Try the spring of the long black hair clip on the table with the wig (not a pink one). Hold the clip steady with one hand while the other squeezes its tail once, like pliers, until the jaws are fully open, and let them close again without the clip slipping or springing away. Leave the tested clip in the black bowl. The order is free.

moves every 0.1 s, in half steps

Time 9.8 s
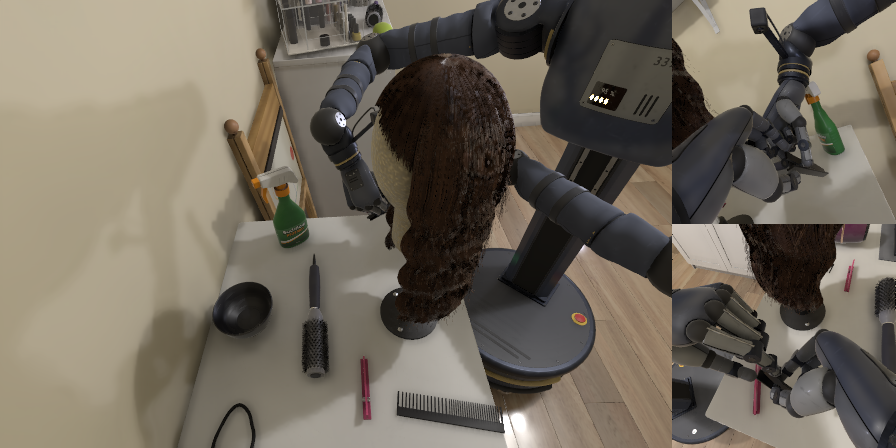C547 R519634391555579527503531405002t515534625i516557626m507545564r490543558l478541552e517583475 L526628390430571509571566526017t515476624i515430625m506457574r490459566l478461560e614605320

L496506499500500500500e505514507
hold
L500500500
hold
Lt501495500i500504500
L500500500e503508504
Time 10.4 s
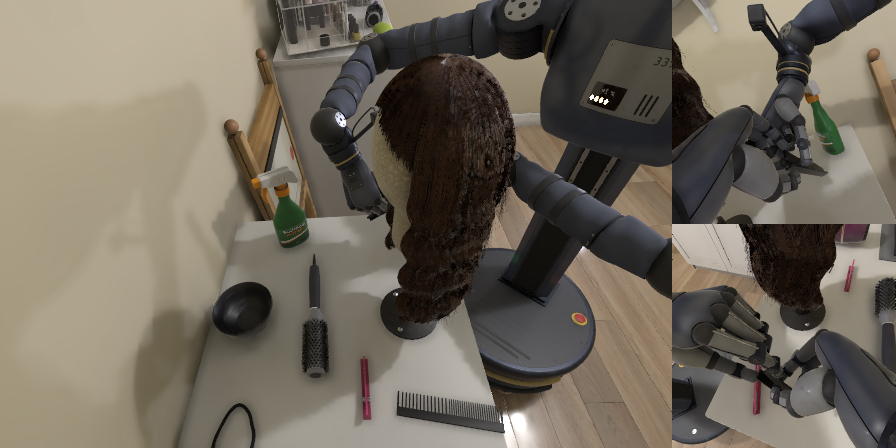C547 R519634391555579527503531405002t515534625i516557626m507545564r490543558l478541552e517583475 L526629390431571509571566526016t515475624i515431625m506457574r490459566l478461560e615607321

L498502502t500495500i500505500e507516507
Lt500496500i500505500e510518508
L500502500t500496500i500505500e510518508
Lt500496500i500505500e511518506
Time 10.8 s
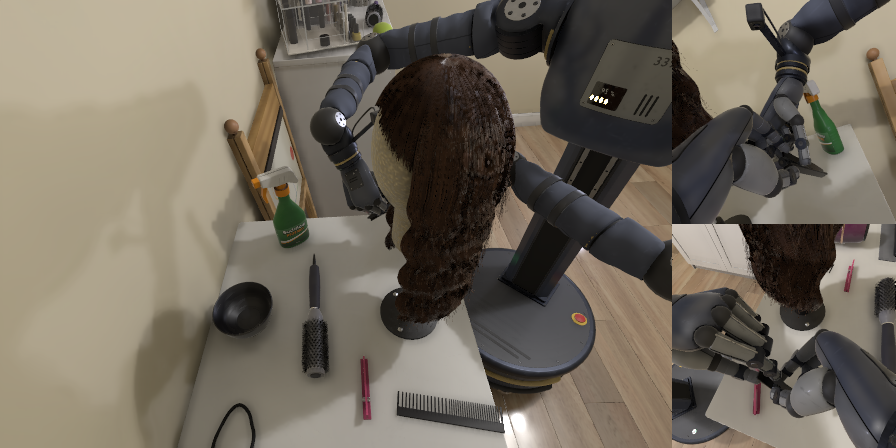C547 R519634391555579527503531405002t515534625i516557626m507545564r490543558l478541552e517583475 L526630391431571509571566526008t515470625i515436626m506457574r490459566l478461560e617610322

L502502500t500497499i500504499r500500499e512518508
L502502502t500491497i501510497m500500497r500500497l501499498e512518508
L502504502t501484494i502515494l501499497e512518508
Li502515495m500500497r500500497e512518508
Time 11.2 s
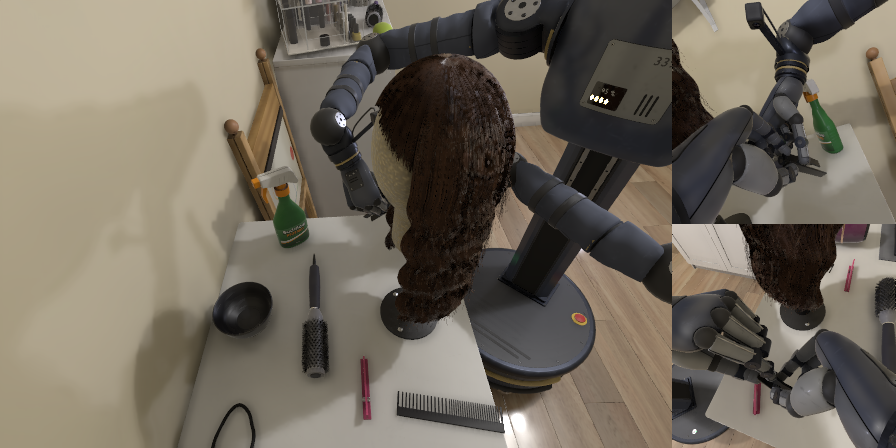C547 R519634391555579527503531405002t515534625i516557626m507545564r490543558l478541552e517583475 L526630391431571509571566526003t515467624i516440625m506456573r490459565l479461558e619614324

L502502500t501487496i502512496m500500497r500500497l501499498e512518508
L504502501m500500497r500500497l501499498e512518508
L504502501m500500497r500500497l500500498e512516508
Lt501488496i502511496m500500497r500500497l500500498e507510507
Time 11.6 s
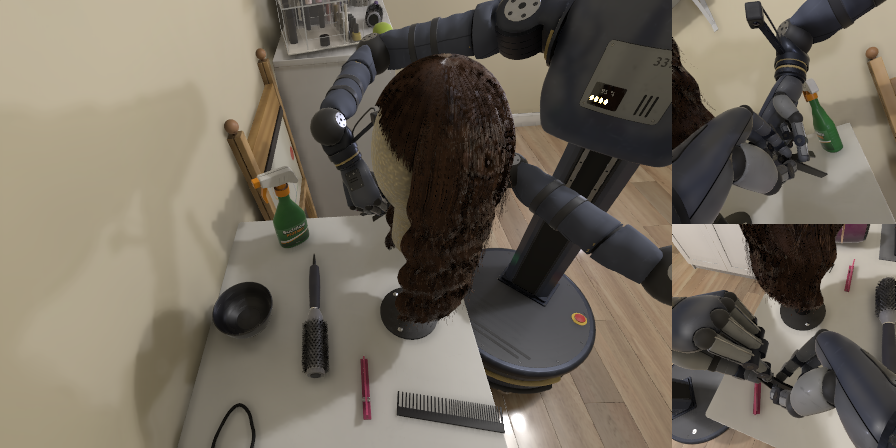C547 R519634391555579527503531405002t515534625i516557626m507545564r490543558l478541552e517583475 L526631391431571509571566526000t516462623i516444624m506456569r490459561l479460555e622617325

Li502512496m500500497l500500498
Lm500500497r500499497l500499498
hold
Lm500499497l500499498
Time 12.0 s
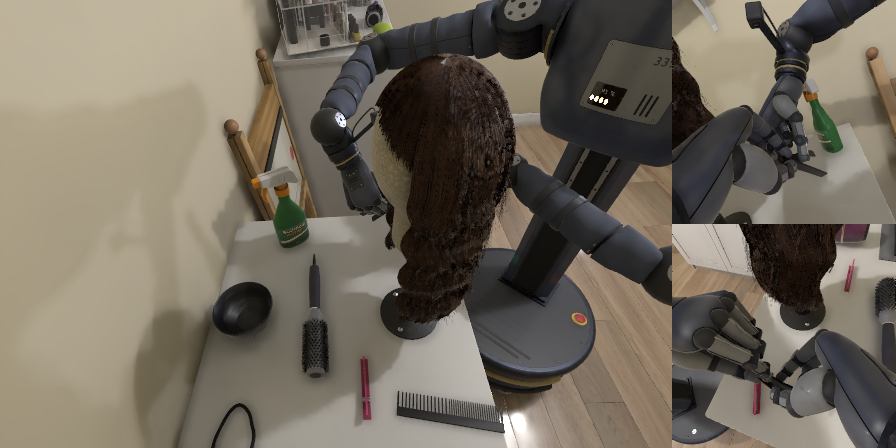C547 R519634391555579527503531405002t515534625i516557626m507545564r490543558l478541552e517583475 L526631391430571509571566526000t516462623i516444624m507456565r490459557l478459552e622618325

hold
Lt501491497i502509496m500500499r500499499
Rt502508497i501493498m500499501 L500500500t500497499i500503499m500501501l500500501
L498498500t500501500i500499500r500500501
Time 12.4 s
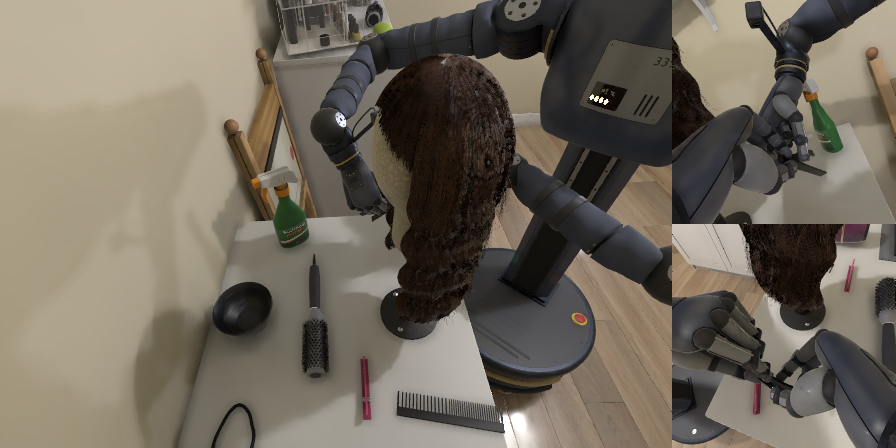C547 R519634391555579527503531405001t515534624i516557626m507544565r490543558l478541552e517583475 L526631391431571509571566526000t516463623i516444624m507456564r490458556l478459552e622618325

L496498499t500502500i500498500m500500501r500501501
L496498499500498500500t500502500i500498500e506510509
L498498498t500502499i500498499e510518512
L498498500t499508500i499492500m500502503r500500503l501502503e510516512
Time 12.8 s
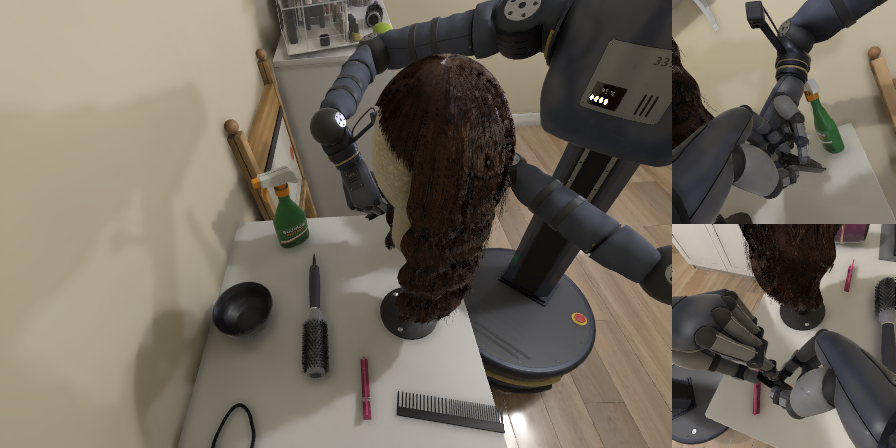C547 R519634391555579527503531405001t515535624i516557626m507544565r490543558l478541552e517583475 L526630390431571508571566527008t516470624i516437625m507456565r490459558l478459552e623620327

Lt499509500i499491500m500503504r500500504l500501503e505508505
L500496500i499492500m500500507r500501503l501501505
L508492499t500503500i500497500m500499506r500500502
L516484497i500500501m500498505r500500502l501501503
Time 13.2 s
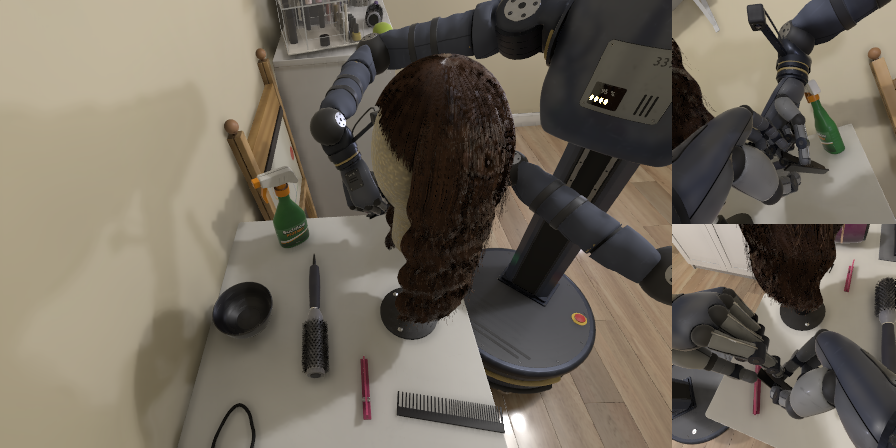C547 R519634391555579527503531405001t516535624i516557626m507544565r490543558l478541552e517583475 L526629390431571508571566527019t515477624i515428625m507457571r490460562l479460557e624621327

L528474495t500499501m500500502r500500502l500500502
Rt500506498 L533466494500500498500i500501500m499500501r500500502
L532466496r500500502l500500501
L526472497r500500502
